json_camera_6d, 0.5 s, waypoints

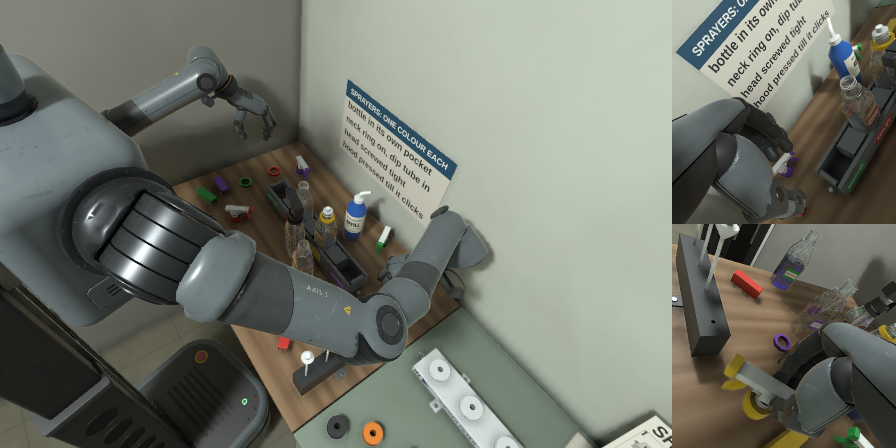R 150 165 925, -9 64 77, -98 -20 6, 13, tips 17 34 122, 25 63 124, 6 64 124, -14 59 121. L -226 -251 1035, -9 64 77, -98 9 -19, 42, tips 17 -18 123, 26 -76 125, 6 -76 124, -15 -76 121. Base. Camera 907, 9 -64 -77
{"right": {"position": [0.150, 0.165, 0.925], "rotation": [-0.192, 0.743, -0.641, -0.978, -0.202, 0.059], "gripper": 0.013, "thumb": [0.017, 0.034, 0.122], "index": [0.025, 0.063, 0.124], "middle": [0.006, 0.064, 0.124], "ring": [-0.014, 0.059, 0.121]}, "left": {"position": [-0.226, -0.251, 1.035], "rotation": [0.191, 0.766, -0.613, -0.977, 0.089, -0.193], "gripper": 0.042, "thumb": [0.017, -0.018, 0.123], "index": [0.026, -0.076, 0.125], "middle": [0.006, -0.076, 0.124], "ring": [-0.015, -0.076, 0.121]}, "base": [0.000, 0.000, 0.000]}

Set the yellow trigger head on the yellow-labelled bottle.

{"right": {"position": [0.050, -0.010, 0.905], "rotation": [-0.479, 0.645, -0.596, -0.872, -0.423, 0.244], "gripper": 0.000, "thumb": [0.020, 0.051, 0.116], "index": [0.024, 0.051, 0.120], "middle": [0.006, 0.059, 0.122], "ring": [-0.014, 0.059, 0.121]}, "left": {"position": [-0.227, -0.251, 1.036], "rotation": [0.192, 0.766, -0.613, -0.977, 0.090, -0.193], "gripper": 0.041, "thumb": [0.017, -0.018, 0.123], "index": [0.026, -0.075, 0.124], "middle": [0.006, -0.075, 0.125], "ring": [-0.016, -0.076, 0.121]}, "base": [0.000, 0.000, 0.001]}
